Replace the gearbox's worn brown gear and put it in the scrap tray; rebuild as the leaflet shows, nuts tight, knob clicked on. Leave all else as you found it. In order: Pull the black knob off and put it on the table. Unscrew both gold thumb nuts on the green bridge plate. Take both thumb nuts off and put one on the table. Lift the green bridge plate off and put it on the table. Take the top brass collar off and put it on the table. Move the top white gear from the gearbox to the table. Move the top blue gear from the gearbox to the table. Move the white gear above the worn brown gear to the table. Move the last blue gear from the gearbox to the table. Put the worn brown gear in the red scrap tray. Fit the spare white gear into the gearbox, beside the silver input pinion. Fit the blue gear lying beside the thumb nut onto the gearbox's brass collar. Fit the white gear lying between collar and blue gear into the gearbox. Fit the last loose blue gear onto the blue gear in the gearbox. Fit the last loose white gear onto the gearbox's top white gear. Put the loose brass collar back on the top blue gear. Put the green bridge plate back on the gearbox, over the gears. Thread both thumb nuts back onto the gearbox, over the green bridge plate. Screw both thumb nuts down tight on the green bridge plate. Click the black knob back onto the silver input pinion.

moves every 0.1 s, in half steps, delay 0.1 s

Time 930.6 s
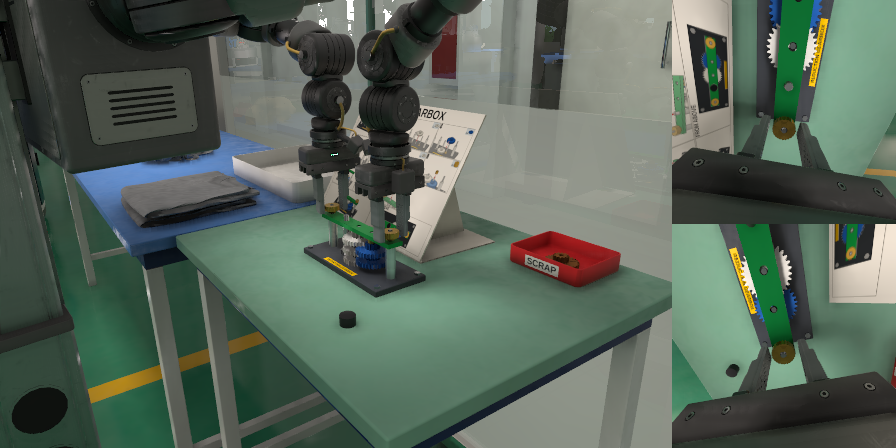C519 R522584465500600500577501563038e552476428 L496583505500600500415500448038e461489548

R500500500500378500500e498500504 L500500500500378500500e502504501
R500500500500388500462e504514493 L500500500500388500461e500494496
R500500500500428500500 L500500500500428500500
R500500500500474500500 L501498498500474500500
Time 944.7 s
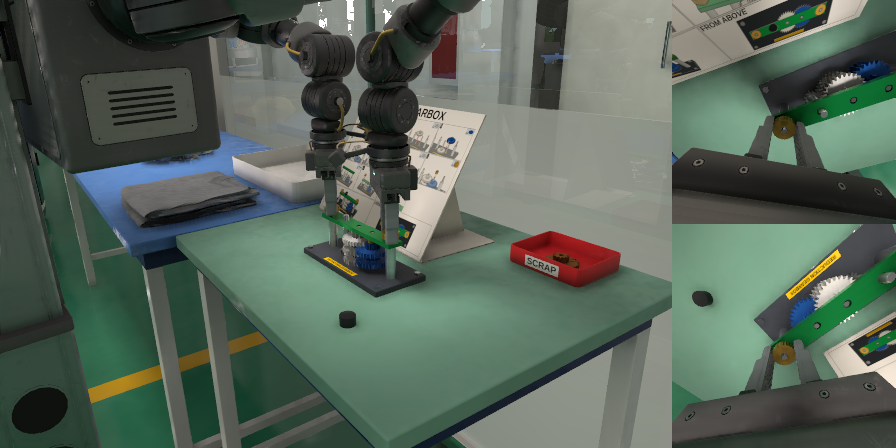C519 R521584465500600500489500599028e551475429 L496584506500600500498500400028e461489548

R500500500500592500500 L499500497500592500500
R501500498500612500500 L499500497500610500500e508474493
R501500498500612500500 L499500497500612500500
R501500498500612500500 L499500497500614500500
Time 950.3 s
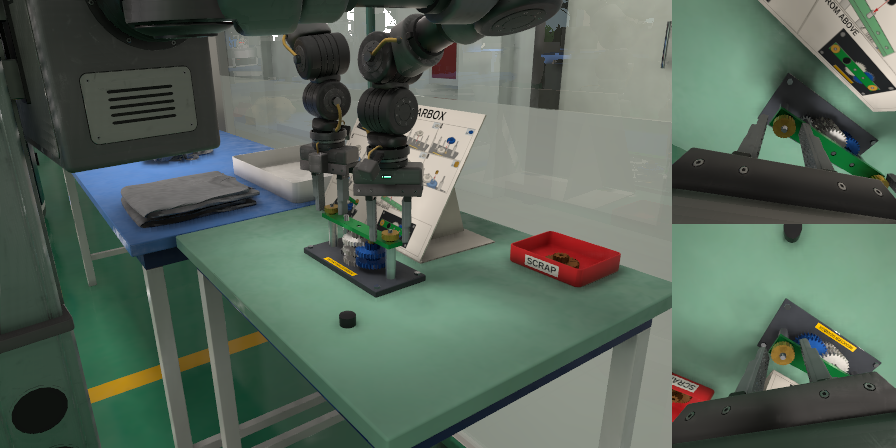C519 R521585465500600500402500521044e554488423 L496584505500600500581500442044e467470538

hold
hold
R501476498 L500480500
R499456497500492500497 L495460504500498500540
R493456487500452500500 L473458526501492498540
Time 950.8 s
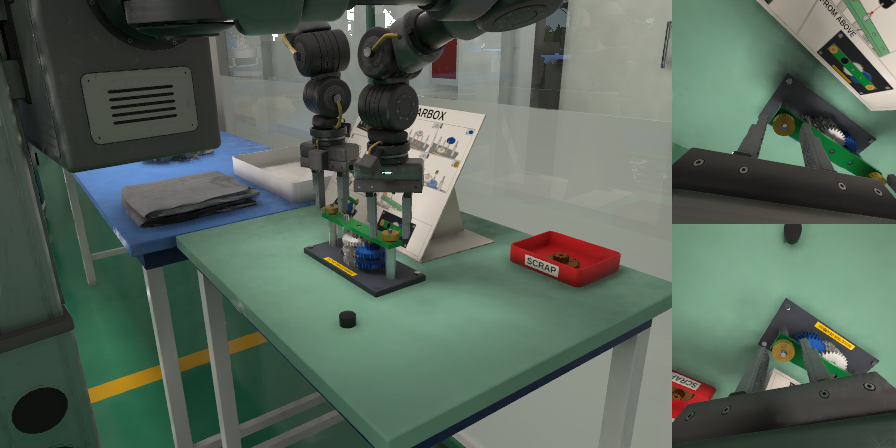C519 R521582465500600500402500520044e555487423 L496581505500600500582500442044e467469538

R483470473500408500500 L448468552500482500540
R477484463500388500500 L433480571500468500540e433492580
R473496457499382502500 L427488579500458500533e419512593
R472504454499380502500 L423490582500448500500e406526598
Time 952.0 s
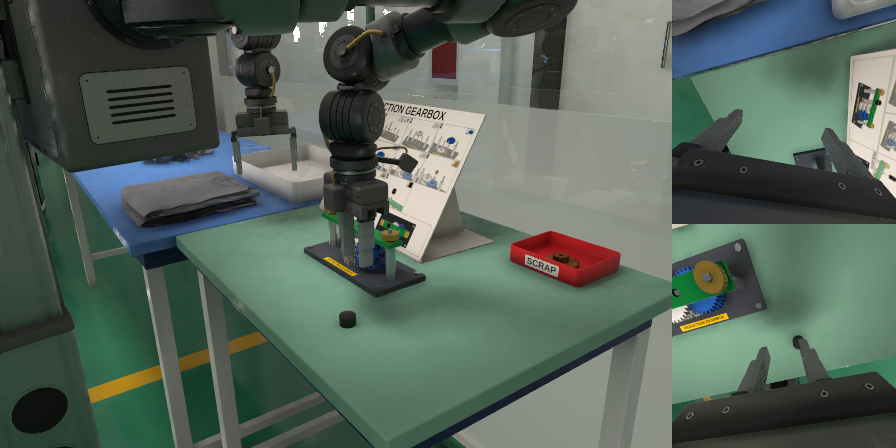C519 R506584440500600500559500419041e557488417 L460571543500600500599500511110e420468576

R479538462500382500500
R484540471500384500500
R486540479500382500500
R491536486500382500500e497542489
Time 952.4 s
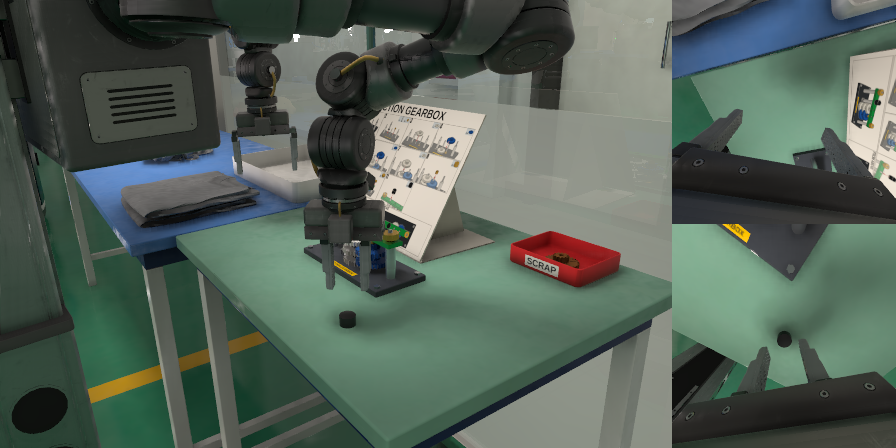C519 R502592433500600500600500492041e556499417 L460571543500600500599500511110e420468576

R495528493500388500500e499528493
R499514497500430500500
R500504500500474500500
hold
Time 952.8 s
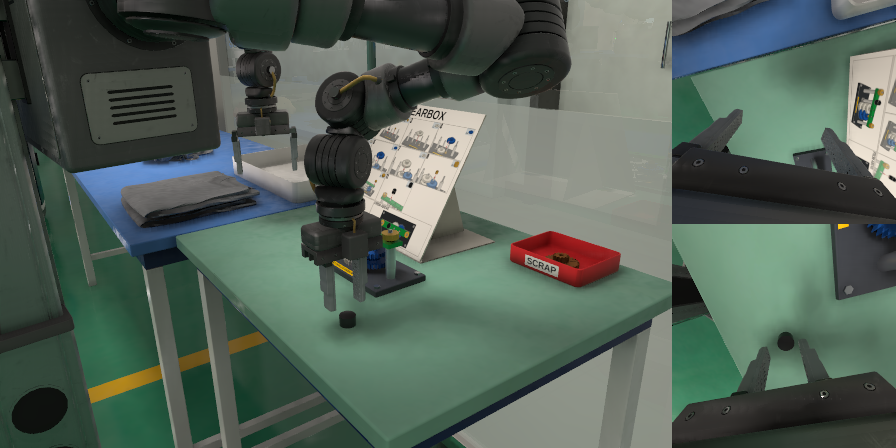C519 R502596431500600500585500553041e555505415 L460571543500600500599500511110e420468576

hold
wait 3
L500502500
hold
L500500500
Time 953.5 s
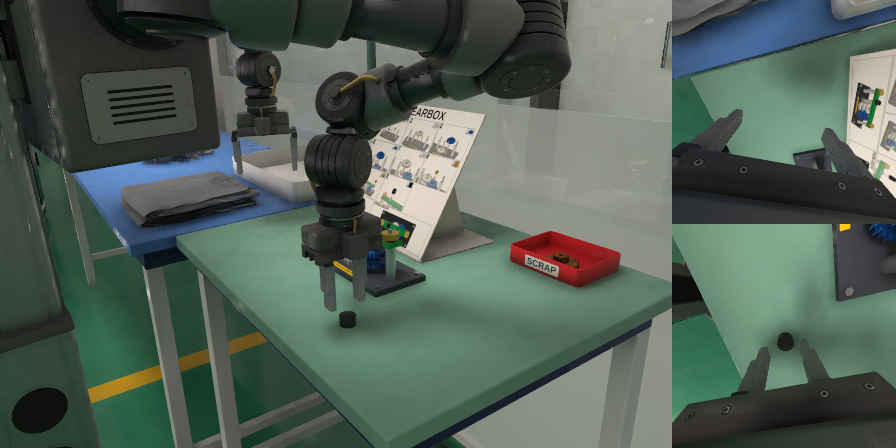C519 R501596432500600500584500554041e555505415 L460571543500600500599500511110e420468576

hold
hold
R503526499
R504548497
R505542496
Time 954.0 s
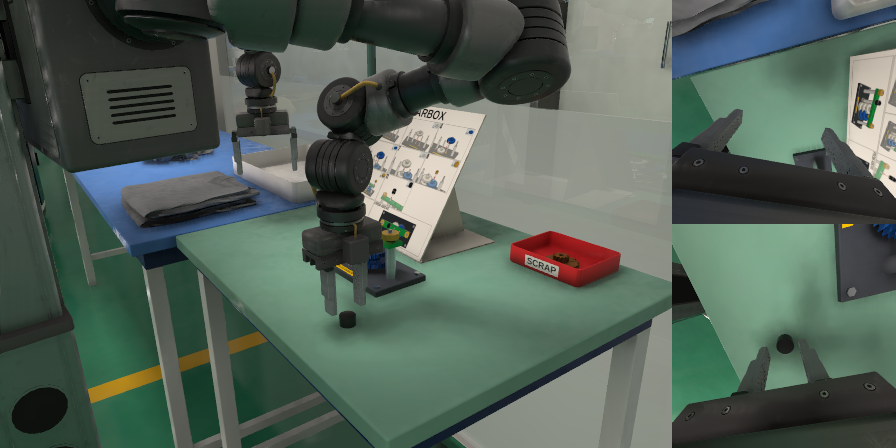C519 R502600432500600500584500554041e555507414 L460571543500600500599500511110e420468576

R503522499
R500508500
L499500502
hold
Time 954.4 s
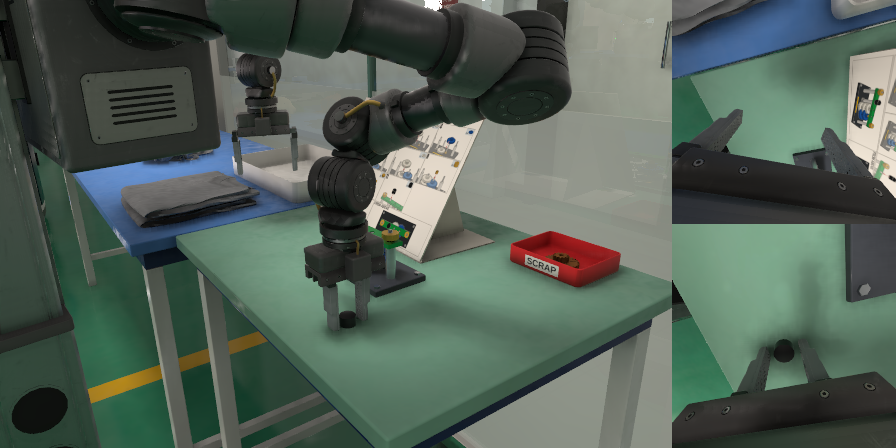C519 R502604431500600500584500554041e555512411 L460571543500600500599500511110e420468576

R500500500500500500460
hold
hold
hold
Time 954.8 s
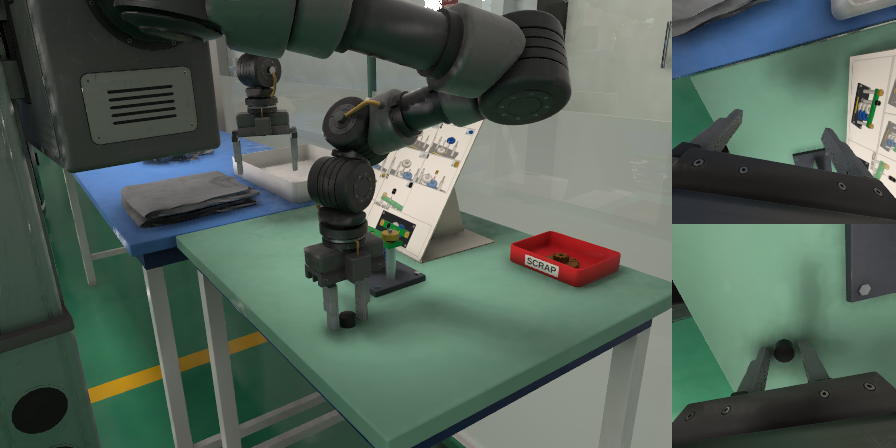C519 R502605431500600500584500554034e555512411 L460571543500600500599500511110e420468576

hold
hold
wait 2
R500484500
R499464502
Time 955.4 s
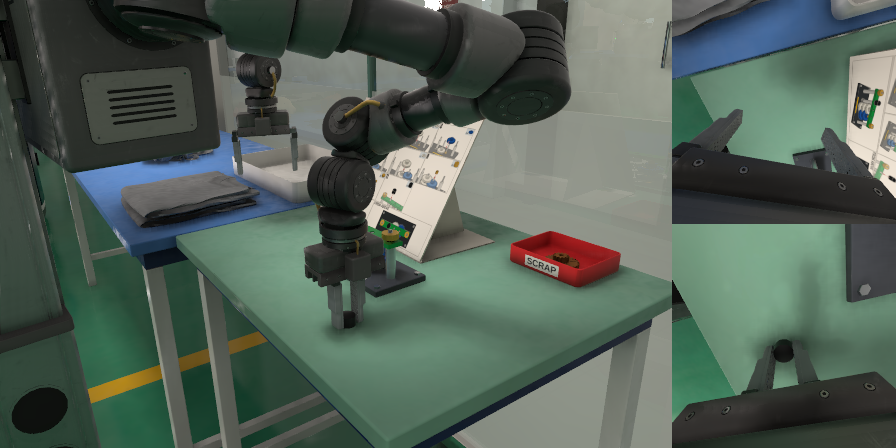C519 R502604431500600500584500554025e555512411 L460571543500600500599500511110e420468576

R500438509e507440529
R500420521e503404551
R500420547e494396563
R501434575e484412561
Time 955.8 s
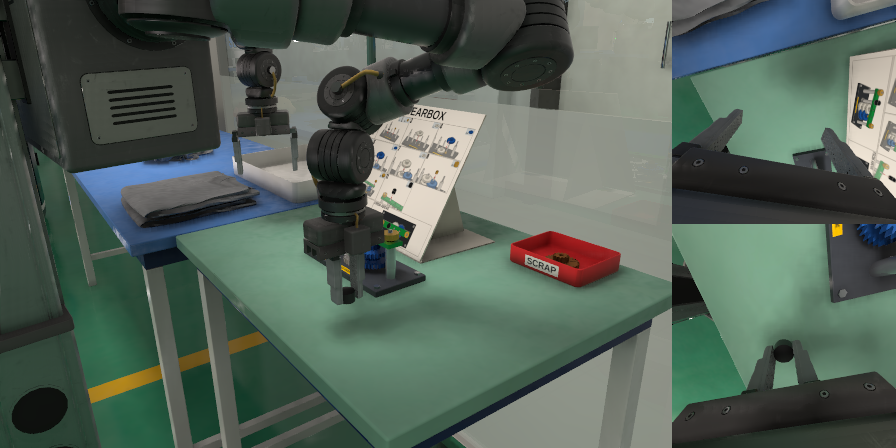C519 R502593433500600500584500554025e556500417 L460571543500600500599500511110e420468576

R501450593e480434555
R502462603
R502468605
R502470605
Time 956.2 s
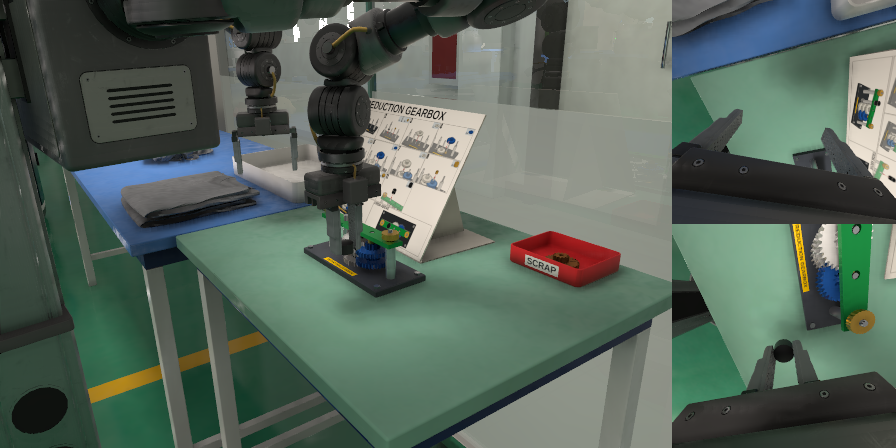C519 R503581451500600499584500554025e552485429 L460571543500600500599500511110e421468576

R502474605
R502482605
R502490607
R503500606
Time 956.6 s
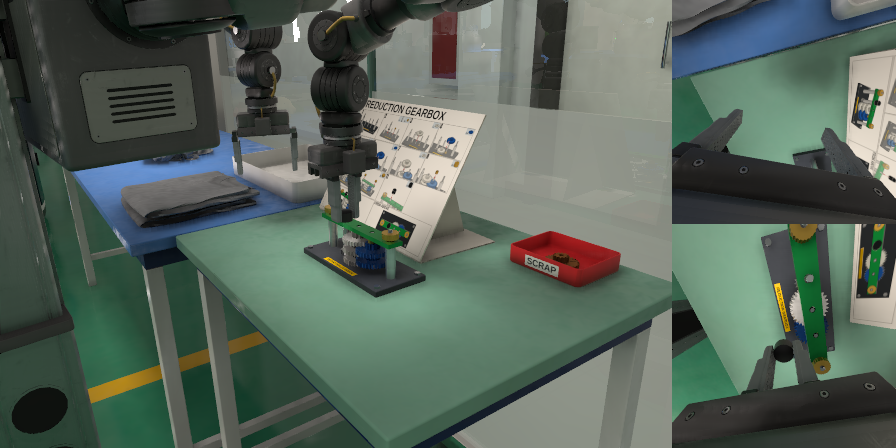C519 R503576474500600499584501554025e545480440 L460571543500600500599500511110e421468576

R501518589
R501530566
R502524535
hold
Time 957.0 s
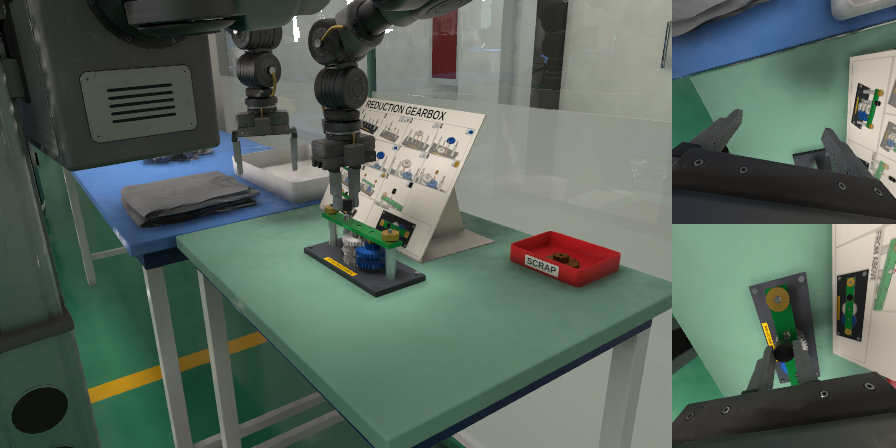C519 R503579493500600499584501554025e537483450 L460571544500600500599500511110e421468576

hold
R499500497
hold
R500506500
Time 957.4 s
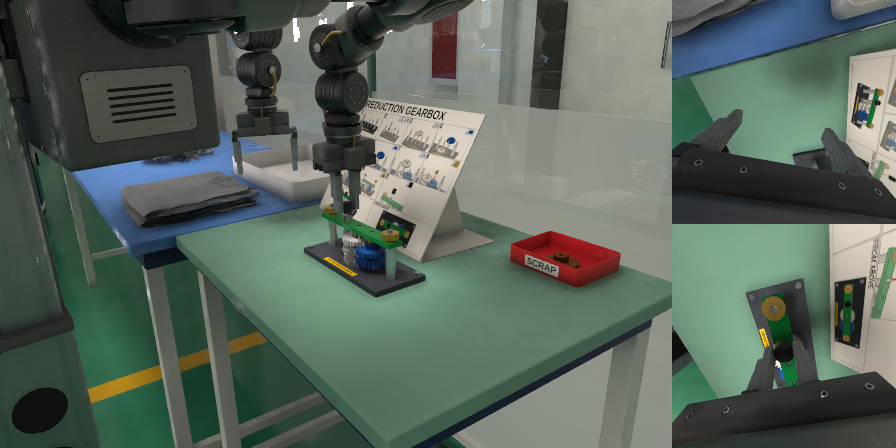C519 R503580494500600500584500554025e536484451 L460571543500600500599500511110e421468576

R501512498
R501514498
R499514497
hold
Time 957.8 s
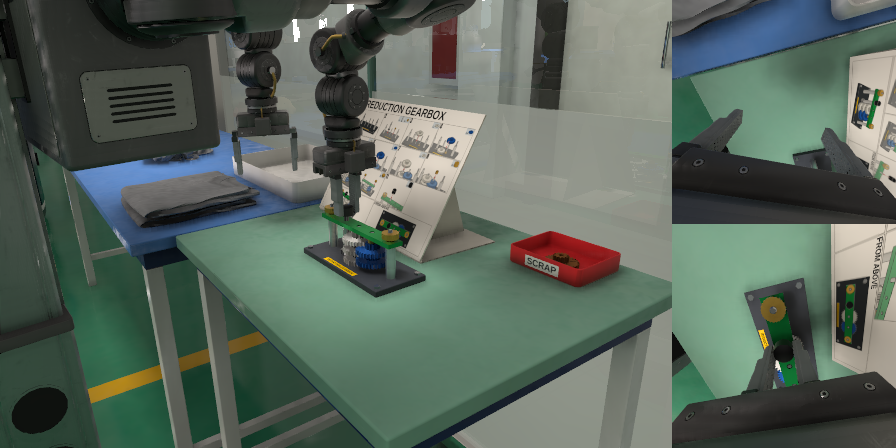C519 R503582494500600500584500554025e536485451 L460571543500600500599500511110e421468576

hold
hold
R500512500
R500524500
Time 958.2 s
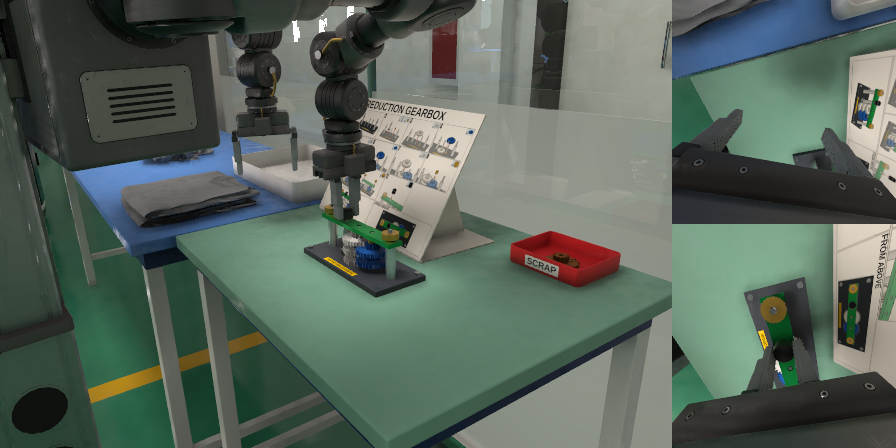C519 R503583494500600500584500554025e536486451 L460571543500600500599500511110e421468576

R500520500
hold
hold
hold
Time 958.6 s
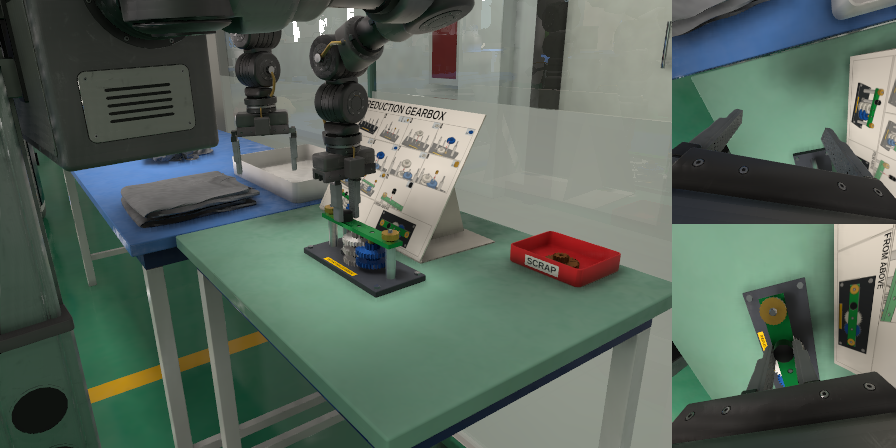C519 R503584494500600500584500554025e536487451 L460571543500600500599500511110e421468576

R501506498e500498504
R501498498e501490503
R501496498
hold
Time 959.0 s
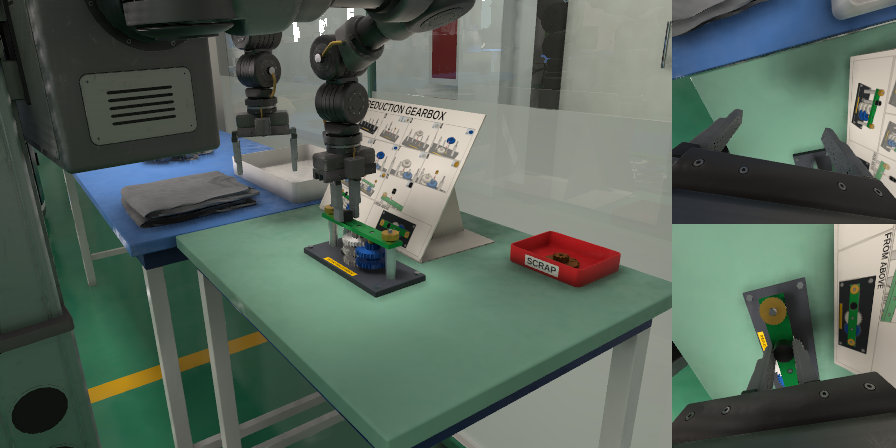C519 R503584494500600500584500554025e536486451 L460572543500600500599500511110e420469576

hold
hold
R500498500500500500521
hold
hold
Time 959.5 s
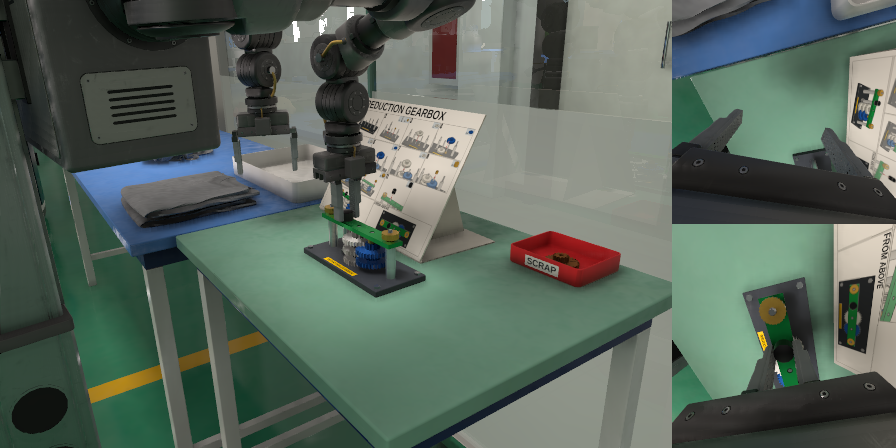C519 R503584494500600500584500554025e536486451 L460571543500600500599500511110e420468576

R498500499
hold
hold
hold
R501482498
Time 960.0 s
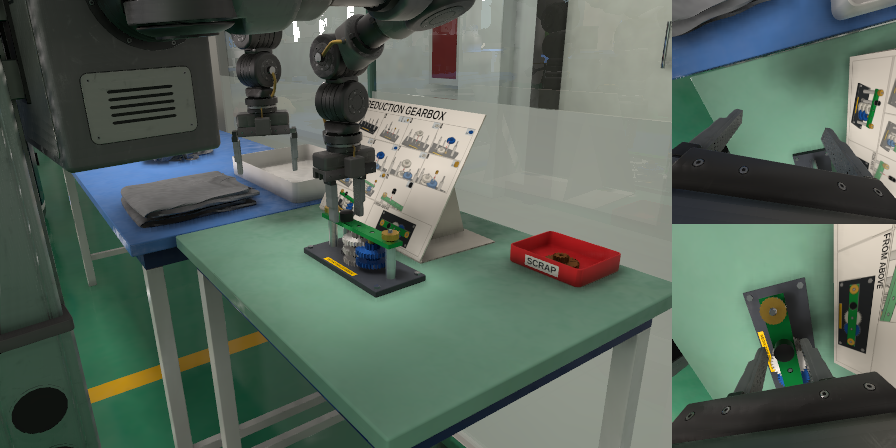C519 R503584494500600500584500554046e535486451 L460571543500600500599500511110e420468576

R504464493500500500540
R516460465500500500540
R530468434500500500540
R541482413500500500540
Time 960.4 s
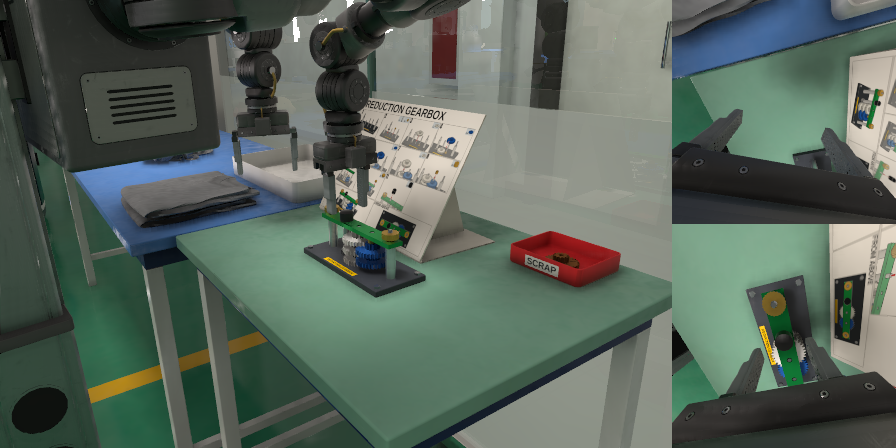C519 R504578491500600500584500554066e538481449 L460571544500600500599500511110e420468576

R546494404499500502530
R545500402
R544500403
R544498403
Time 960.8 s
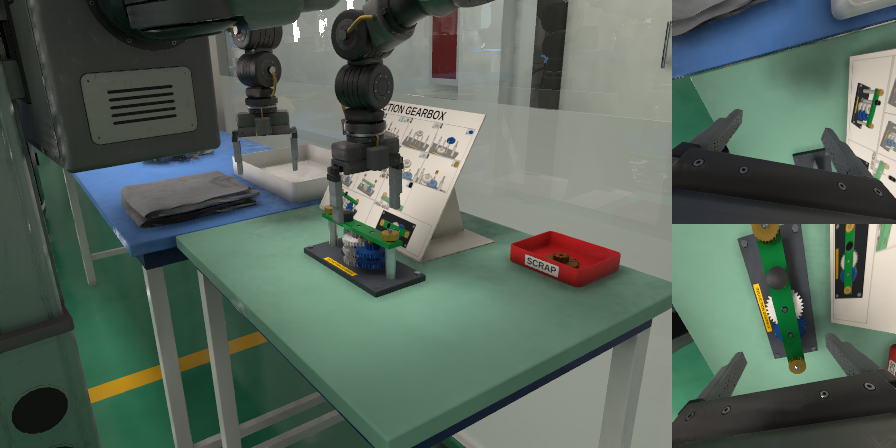C519 R514576472500600500584500554110e550479432 L460571543500600500599500511110e420468576

R544498403e538488405
R544494403
R543490405
R544488403
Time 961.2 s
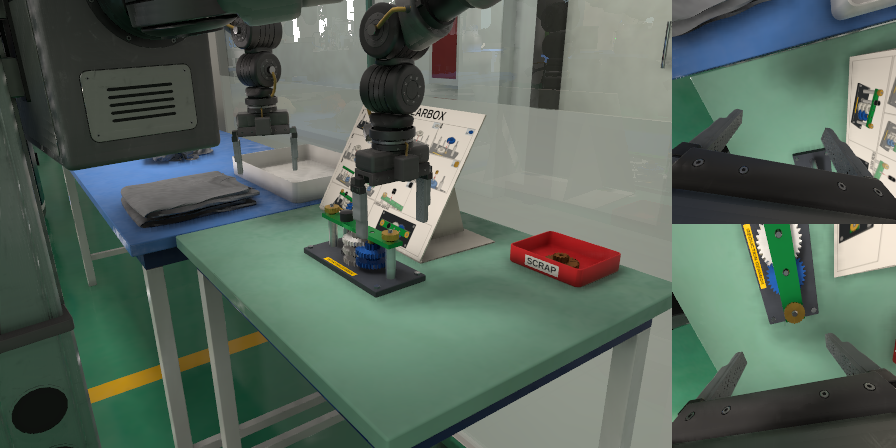C519 R523575451500600500584500554110e558477411 L460571543500600500599500511110e421468576

R543484405
R538484418
R529488436
R516494465
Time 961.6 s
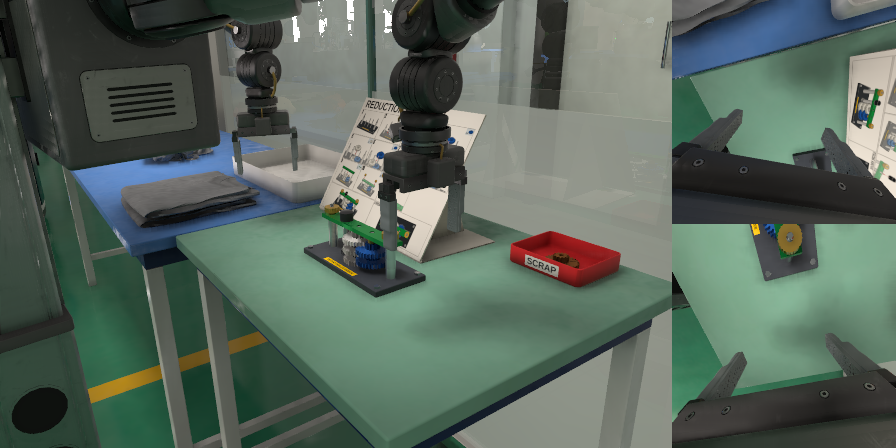C519 R532572432499600500584501554110e562476387 L460571543500600500599500511110e421468576

R506498489
R500500500
hold
hold
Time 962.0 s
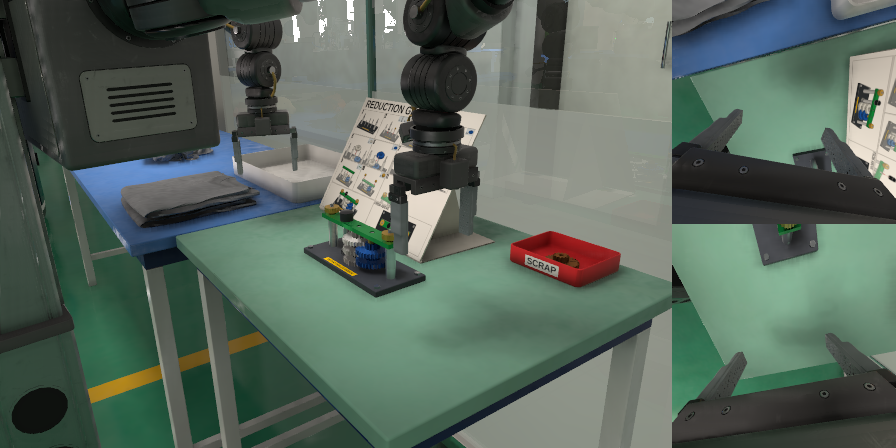C519 R534571427499600500584501554110e562475381 L460571543500600500599500511110e421468576

hold
hold
hold
hold
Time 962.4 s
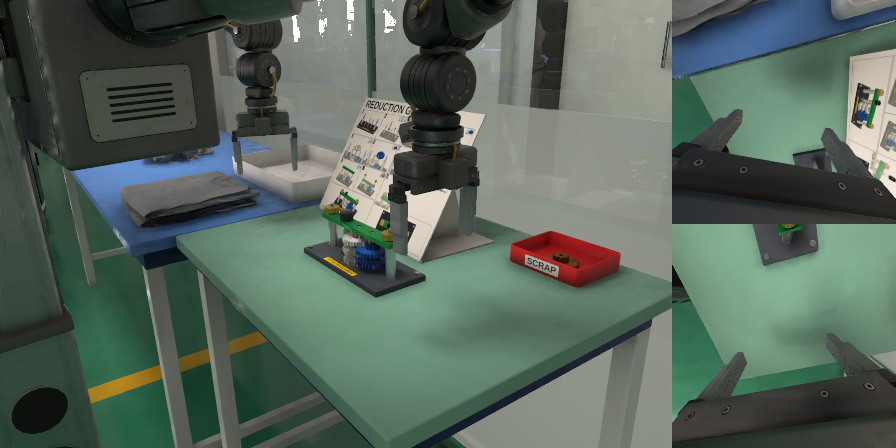C519 R534571427499600500584501554110e562475381 L460571543500600500599500511110e421468576

hold
hold
hold
hold
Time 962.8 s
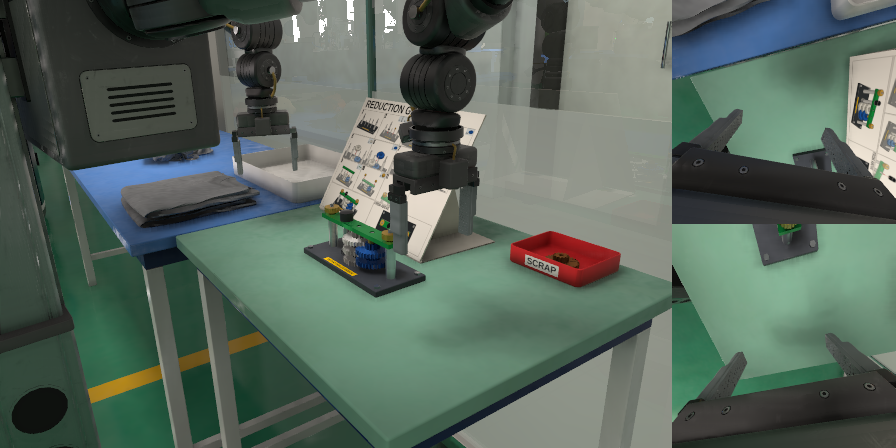C519 R534571427499600500584501554110e562475381 L460571543500600500599500511110e421468576

hold
hold
hold
hold
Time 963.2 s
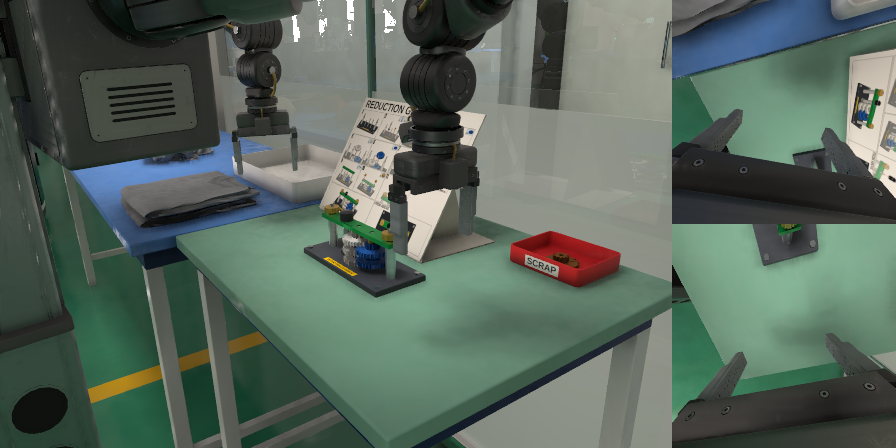C519 R534571427499600500584501554110e562475381 L460571543500600500599500511110e421468576

done
